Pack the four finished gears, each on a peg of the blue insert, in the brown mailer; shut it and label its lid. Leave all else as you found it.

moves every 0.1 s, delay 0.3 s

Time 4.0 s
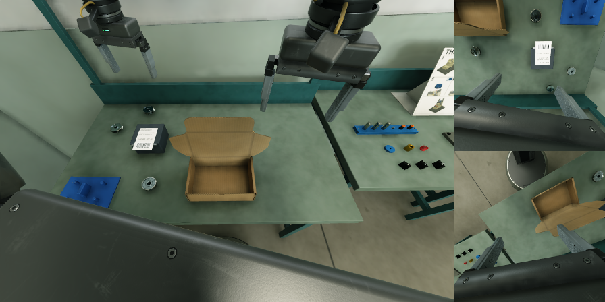C556 R531558306500600500402500522110e575466258 L432570361500600500403500522110e395494311

L495498494 B476499539
B487500519
L505501505
L509502508
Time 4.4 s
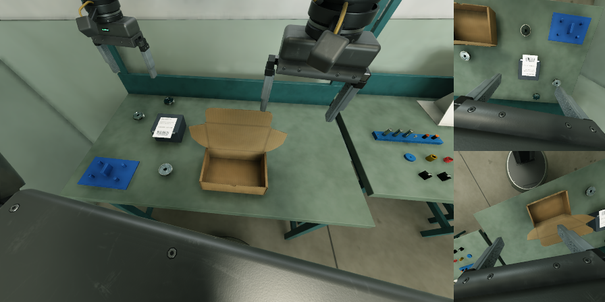C556 R531557307500600500402500522110e577467259 L432570361500600500403500522110e398494314

hold
hold
hold
hold
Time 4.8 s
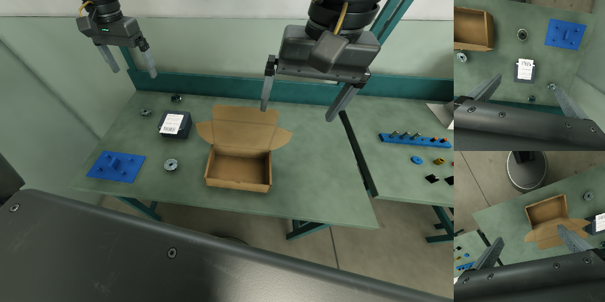C556 R531558306500600500402500522110e574466257 L431570361500600500403500522110e394494310

hold
hold
R510505510500504501465e509505508 L498507500500509500460
R516509516502509502500e519511516 L492513495501519500460
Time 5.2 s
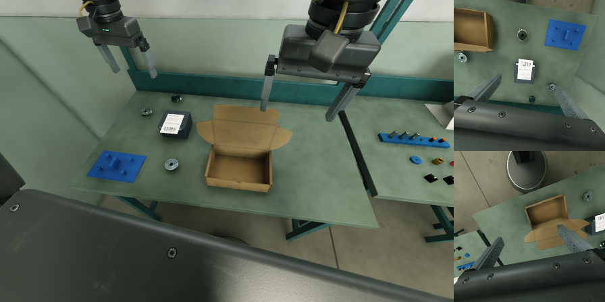C556 R531557307500600500402500522110e576467259 L432570361500600500403500522110e396494312

R525515525503514503500 L485522491502532500460
R532520533503518504500 L482528490502541500460
R537526540502522505500 L479535489503548501460
R536530544502525506500 L478538489505551501468e463528492
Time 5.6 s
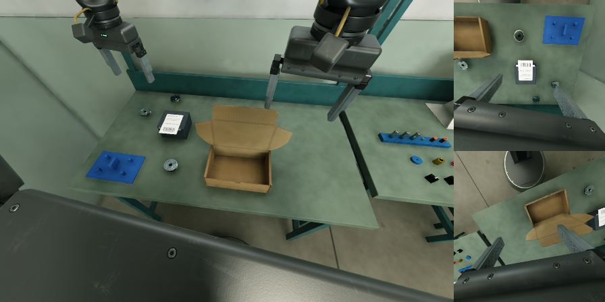C556 R535560310498600501404498529110e578468261 L430573360500600501407500537099e393495311

R532533545501527507500 L477540489507553502500e460533490
R527535545500528507500e527538535 L475540488508553503500e459540489
R520538545498529507500e522543538 L475539487509553505500
R515540545497531506500e517548540 L476539487509553506500e462544484
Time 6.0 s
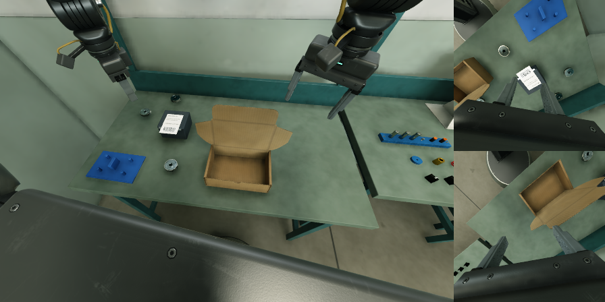C556 R549571328491599505420490559078e591479273 L420589355501600507455494589045e378506307

R509543545496532506500e510551539 L475538487509553507500
R504546543495532506500 L474538486508553508500e464550477
R496549539495529507500 L473537484508553510500e467547473
R489551534495526507500 L472536483508552511500e470550470
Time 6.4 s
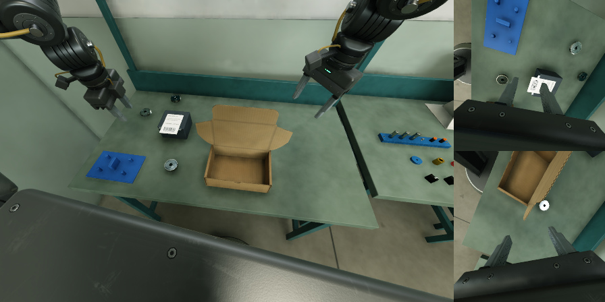C556 R555584343486599506446487583075e597492284 L413602351502599516515484597045e367517303

R481554526494523508500 L471534482508552513500e472549465
R475555519493521508500 L471533480508552514500
R468554511493517507500 L471532479507550514500
R464552505494511507500 L471531479506545513500
